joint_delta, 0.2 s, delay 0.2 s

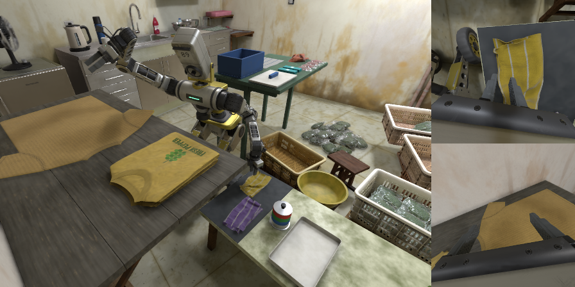R joints 130 33 -77 86 60 -106 -120, 515 -226 750, 81 -35 -46, -39 -92 1, 110. L joints -57 -6 41 131 30 -87 -62, 21 362 65, -8 -5 -100, 46 88 -8, 26. Torso joints 115. Base. Camera 1018 773 1003, -68 -47 -56, -56 83 -2

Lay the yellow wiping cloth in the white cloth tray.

R499501500503500500502500 L526610355525337502403512 T501 B500500500
